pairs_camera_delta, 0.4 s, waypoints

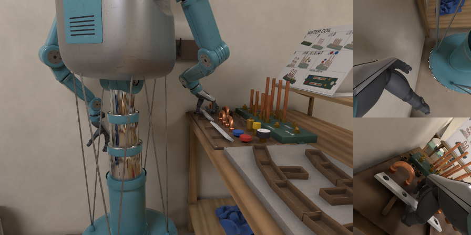R 154 -12 1270, -1 97 25, 99 -2 11, 24, tips 16 20 106, 16 74 108, 6 43 75. L -397 149 1243, -28 94 -22, -44 -32 -84, 96, tips 15 12 123, 21 -106 124, 4 -106 125. Base. Camera 1078, 0 -97 -25

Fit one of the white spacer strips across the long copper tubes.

R: position x=-3 y=-3 z=-2 grip=-1 thumb thumb_x=+0 thumb_y=+0 thumb_z=+0 index index_x=+0 index_y=+0 index_z=+0 middle middle_x=+0 middle_y=+0 middle_z=+0 | L: rotation rx=+0.1 ry=+0.0 rz=-0.1 | base forward=+0 left=+0 turn_left=+0.0
